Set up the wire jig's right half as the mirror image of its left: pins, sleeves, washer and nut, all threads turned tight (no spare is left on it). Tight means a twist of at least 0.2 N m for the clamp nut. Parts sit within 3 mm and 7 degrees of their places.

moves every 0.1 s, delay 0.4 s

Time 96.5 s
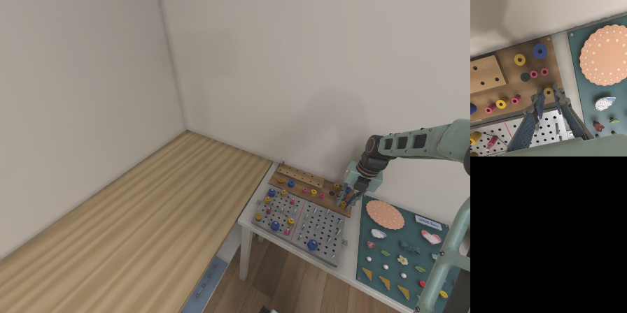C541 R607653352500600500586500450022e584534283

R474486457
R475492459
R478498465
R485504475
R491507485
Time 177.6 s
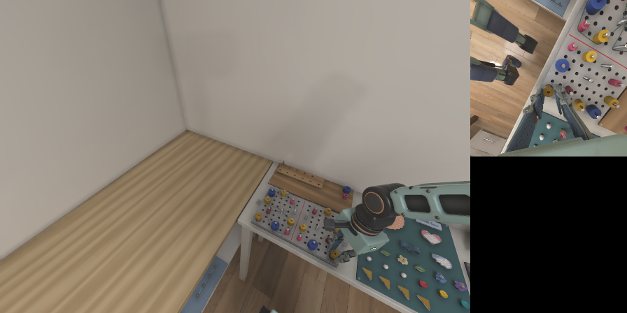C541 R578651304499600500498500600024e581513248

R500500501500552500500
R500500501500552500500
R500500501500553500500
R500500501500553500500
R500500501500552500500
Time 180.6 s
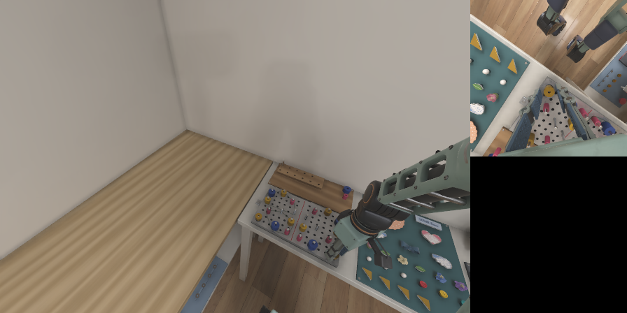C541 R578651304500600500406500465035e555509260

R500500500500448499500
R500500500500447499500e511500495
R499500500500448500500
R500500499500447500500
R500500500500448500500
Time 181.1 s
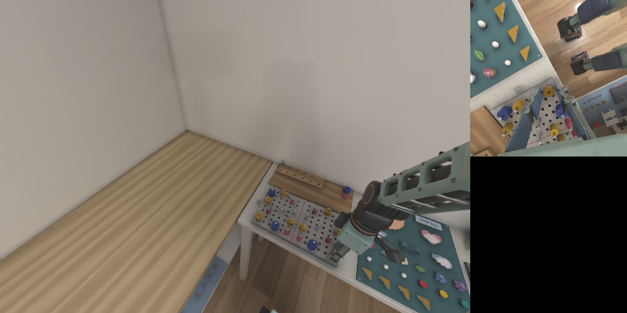C541 R578651304500600500446500416035e557509258

R500500500500447500500
R500500500500447500500
R500500499500447500500
R500500499500448500500
R500501500500448500500
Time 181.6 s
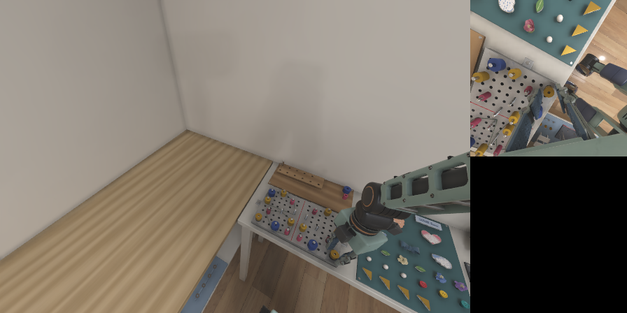C541 R578651304500600500541500409035e563509256

R500500500500448500500
R500500500500447500500
R500500500500447500500
R500500500500448500500
R500500500500448500500e516504493
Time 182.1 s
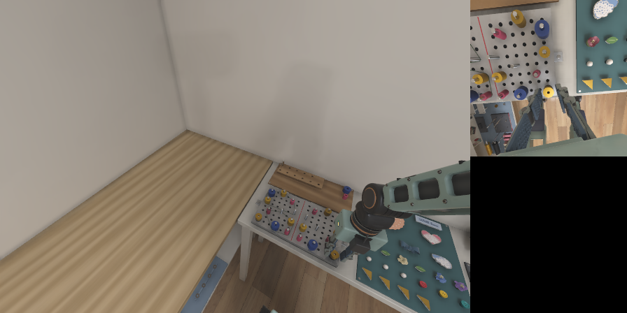C541 R578651304500600500600500495035e568510254

R501500500500448500500
R501500500501447500500
R500500501501448500500
R500500500500447500500
R500500500500448499500
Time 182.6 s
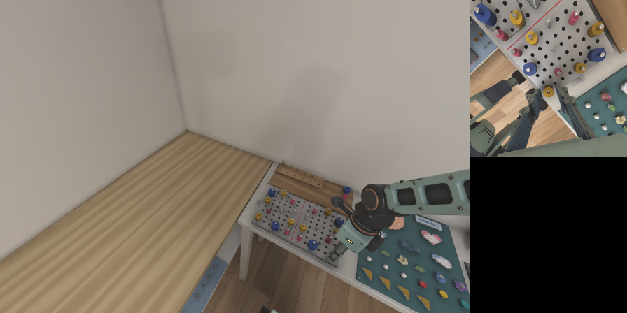C541 R578651304500600499559501581035e576512250

R500500500501448500500
R500500500500448500500
R501501500500447500500e525513491
R500501500500449500500
R500500500500458500500
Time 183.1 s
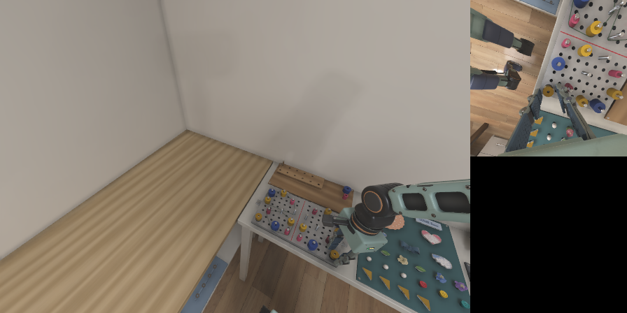C541 R578651304500600500464500593035e585515246

R500500500500469500500
R500500500500482500500
hold
hold
R500500500501500500465
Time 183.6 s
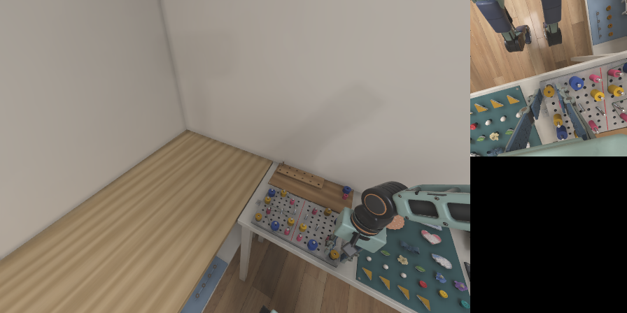C541 R578651304500600500409500540035e596521243

hold
hold
hold
hold
hold
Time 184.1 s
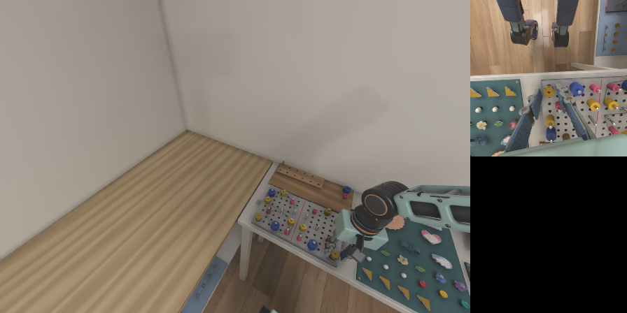C541 R578651304500600500405500530033e596521242

hold
hold
R501500500499513500500
R501500500499527500500
R501500500499539500500
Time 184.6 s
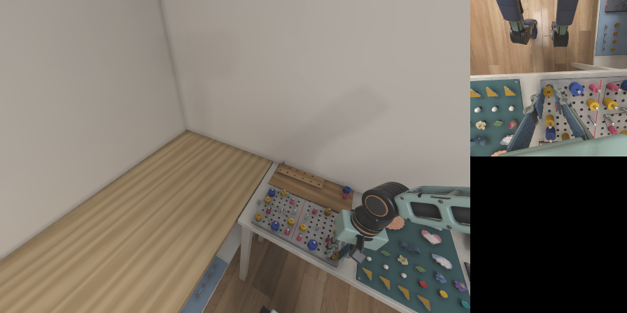C541 R578651304500600501405500530023e596521242

R500500499500548500500
R500500499500552500500
R500500500499553500500
R500500500499553500500
R500500500499552500500
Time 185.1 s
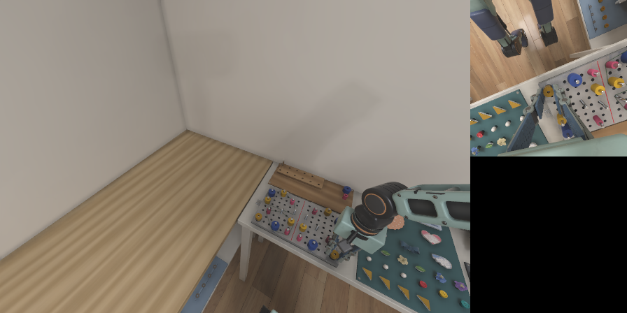C541 R578651304500600500434499575023e589517245

R500500500499552500500
R500500500500553500500
R500500500500553500500e487496507
R500500501499552500500
R500500501499553500500
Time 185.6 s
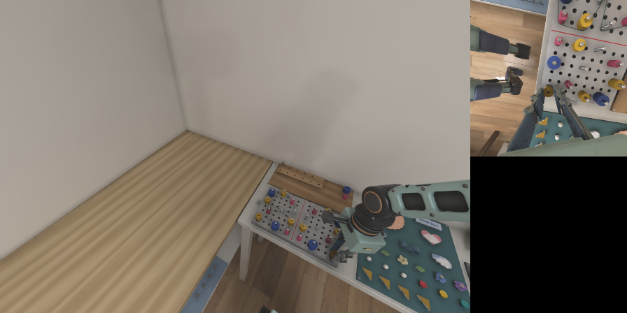C541 R578651304500600500527500596023e578512249

R500500501500553500500
R500500501500552500500
R500500501500552500500
R500500501500553500500
R500500501500553500500
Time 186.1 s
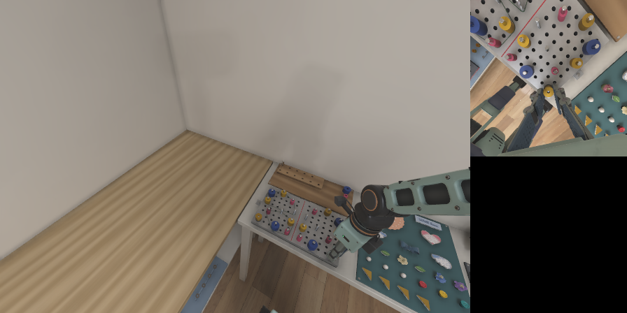C541 R578651303500600500596500529023e570510253

R501500501500554500500
R501500501500552500500
R501500501500552500500
R501500501500552500500
R501500501500553500500
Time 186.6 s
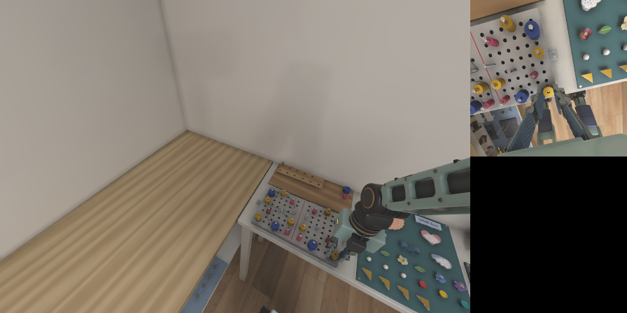C541 R577651304500600500576500435023e564509256

R501500501500553500500e495500502
R502500501500553500500
R502500501500553500500
R502500501500553500500
R502500500500551500500
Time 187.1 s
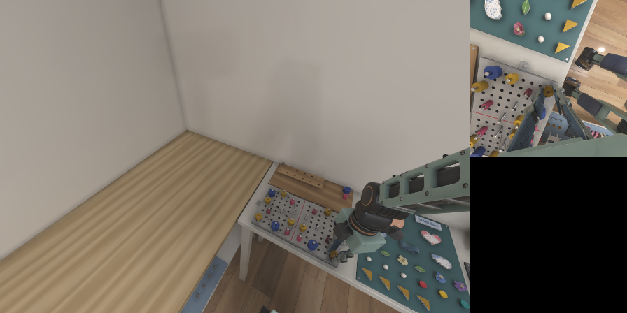C541 R577651304500600500488500401023e560509258

R502500500500543500500
R501500500500532500500
R501500500500518500500
hold
hold
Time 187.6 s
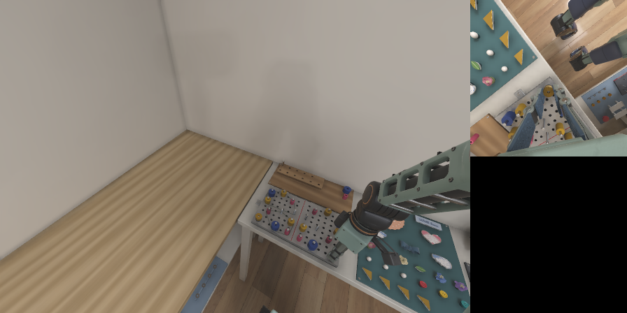C541 R578651304500600500410500456023e556509260

R501500500500499500512
hold
hold
hold
R500500499500498500500
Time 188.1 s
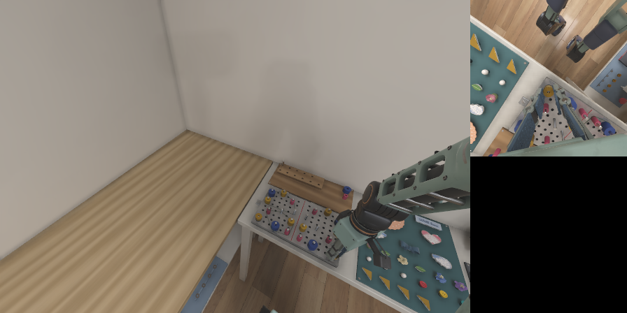C541 R578651304500600500406500466023e555509260

R500500499500488500500
R500500500500475500500
R500500500500462500500
R500500500500451500500
R500500500500448499500
